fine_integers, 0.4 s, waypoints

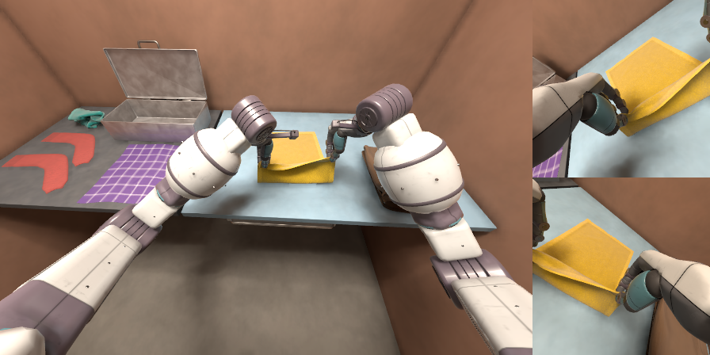R 698 -210 973, -8 -1 -100, 99 9 -8, 0, tips 22 52 151, 28 70 154, 6 64 151. L 681 34 948, -8 0 -100, -100 -4 8, 0, tips 24 -52 151, 34 -71 153, 6 -69 152. Base. Head 3 49. Camera 208 4 1406, 66 3 -75, 5 -100 0
69842,-21040,97338,-20753,-22805,970,0,2185,5172,15137,2793,6962,15382,557,6403,15142,68126,3436,94790,22266,-21326,-957,0,2431,-5199,15058,3395,-7084,15341,596,-6908,15167,0,0,0,483,8510

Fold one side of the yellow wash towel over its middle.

73731,-20836,96788,-20524,-22603,1458,0,2604,8428,13529,2899,4513,14271,628,5760,14847,71398,3676,94393,22066,-20994,-1453,0,2623,-8146,13551,2936,-4866,14337,641,-6236,14852,2,-4,3,481,8511
